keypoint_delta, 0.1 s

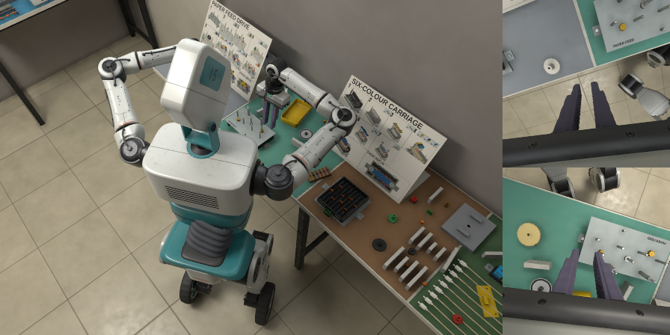R 2 1235 1065, -13 98 -13, -75 -1 66, 27. L -260 1212 1188, 0 100 0, 50 0 -86, 19. Base. Camera 2150, -5 82 57, 100 6 0

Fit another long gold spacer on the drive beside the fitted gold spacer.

R540489468505501499502502509 L500500500501500500501500500 B500500500
